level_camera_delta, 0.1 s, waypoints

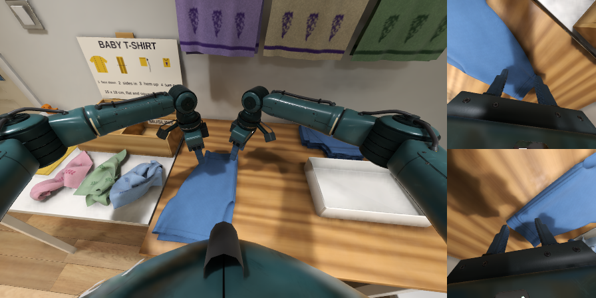R 50 441 427, -19 98 0, -51 -10 -85, 54. L -81 430 406, 12 99 0, -24 3 97, 55. Base. Head 0 45. Camera 1292, 0 71 71, 100 0 0

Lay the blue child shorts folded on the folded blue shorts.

R493510496505468501499 L515514521502525495499 B500500500 E501498
